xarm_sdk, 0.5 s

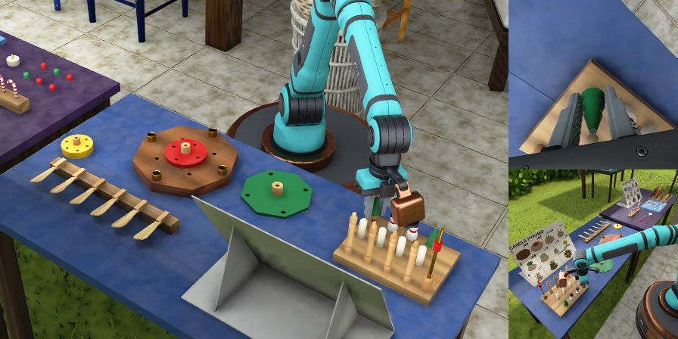R 630 514 55, 0 0 -100, -78 63 0, 26. Camera 1942 958 1230, -67 -40 -62, -54 84 5
arm.set_servo_cartesian([630.1, 514.2, 55.0, -179.9, 0.2, -128.7])
arm.set_gripper_position(200)

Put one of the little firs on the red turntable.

arm.set_servo_cartesian([655.5, 393.1, 109.8, -180.1, 0.2, -133.9])
arm.set_gripper_position(6)
